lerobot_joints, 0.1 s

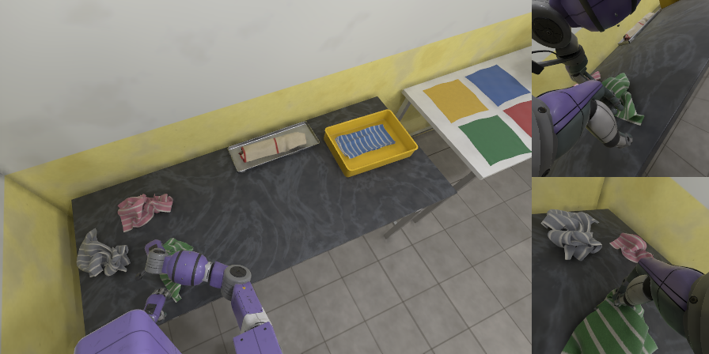R joints 67 3 -64 73 22 -72 49, 544 93 75, -6 2 -100, 98 21 -6, 0, tips 13 42 126, 21 46 124, 4 53 128, -13 47 122. L joints 13 36 -29 137 15 -72 23, 345 104 84, 8 -4 -100, -90 42 -9, 50, tips 15 -14 124, 21 -79 125, 4 -79 125, -12 -80 122. Torso joints 499. Base. Camera 94 -214 1308, 45 -19 -87, -38 -92 0
{"right_j1.pos": 67.1, "right_j2.pos": 2.9, "right_j3.pos": -64.0, "right_j4.pos": 72.9, "right_j5.pos": 22.1, "right_j6.pos": -71.7, "right_j7.pos": 49.0, "right_grip.pos": 0, "right_thumb_x.pos": 13.3, "right_thumb_y.pos": 41.6, "right_thumb_z.pos": 125.6, "right_index_x.pos": 21.4, "right_index_y.pos": 46.4, "right_index_z.pos": 124.4, "right_middle_x.pos": 4.5, "right_middle_y.pos": 53.0, "right_middle_z.pos": 127.7, "right_ring_x.pos": -13.0, "right_ring_y.pos": 46.8, "right_ring_z.pos": 121.6, "left_j1.pos": 12.6, "left_j2.pos": 36.4, "left_j3.pos": -28.7, "left_j4.pos": 137.0, "left_j5.pos": 15.3, "left_j6.pos": -71.6, "left_j7.pos": 23.0, "left_grip.pos": 52, "left_thumb_x.pos": 14.8, "left_thumb_y.pos": -14.5, "left_thumb_z.pos": 124.3, "left_index_x.pos": 21.2, "left_index_y.pos": -79.2, "left_index_z.pos": 125.4, "left_middle_x.pos": 4.2, "left_middle_y.pos": -79.4, "left_middle_z.pos": 125.2, "left_ring_x.pos": -12.4, "left_ring_y.pos": -79.8, "left_ring_z.pos": 121.9, "t1.pos": 499.1, "forward.pos": 0.0, "left.pos": 0.0, "turn_left.pos": 0.0}

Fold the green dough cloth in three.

{"right_j1.pos": 66.3, "right_j2.pos": 7.8, "right_j3.pos": -61.4, "right_j4.pos": 82.7, "right_j5.pos": 22.7, "right_j6.pos": -74.2, "right_j7.pos": 50.2, "right_grip.pos": 0, "right_thumb_x.pos": 20.6, "right_thumb_y.pos": 83.9, "right_thumb_z.pos": 103.6, "right_index_x.pos": 18.1, "right_index_y.pos": 26.2, "right_index_z.pos": 113.3, "right_middle_x.pos": 5.0, "right_middle_y.pos": 35.4, "right_middle_z.pos": 118.4, "right_ring_x.pos": -13.0, "right_ring_y.pos": 46.7, "right_ring_z.pos": 121.6, "left_j1.pos": 12.6, "left_j2.pos": 36.4, "left_j3.pos": -28.7, "left_j4.pos": 137.0, "left_j5.pos": 15.2, "left_j6.pos": -71.7, "left_j7.pos": 23.0, "left_grip.pos": 52, "left_thumb_x.pos": 14.9, "left_thumb_y.pos": -14.2, "left_thumb_z.pos": 124.3, "left_index_x.pos": 21.1, "left_index_y.pos": -79.3, "left_index_z.pos": 125.4, "left_middle_x.pos": 4.2, "left_middle_y.pos": -79.5, "left_middle_z.pos": 125.2, "left_ring_x.pos": -12.3, "left_ring_y.pos": -79.9, "left_ring_z.pos": 121.9, "t1.pos": 499.2, "forward.pos": 0.0, "left.pos": 0.2, "turn_left.pos": 0.0}
